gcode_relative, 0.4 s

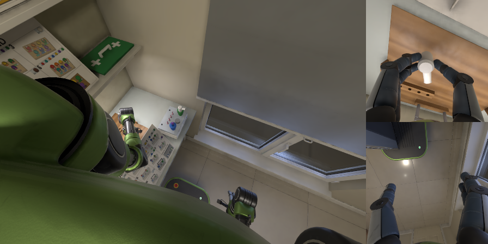R 152 -219 118, 11 0 -99, 99 0 11, 126, tips 0 -75 146, 12 74 147, -12 74 147. L 297 510 83, 7 2 -100, -96 -27 -7, 23, tips 0 20 145, 12 -19 146, -12 -20 147. Base. Head 25 62. Camera 89 28 1041, 43 20 -88, 42 -91 0

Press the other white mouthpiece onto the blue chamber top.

T2 G91 G1 X58.3 Y-6.7 Z11.3 A1.1 B-1.4 C26.5 S7.9
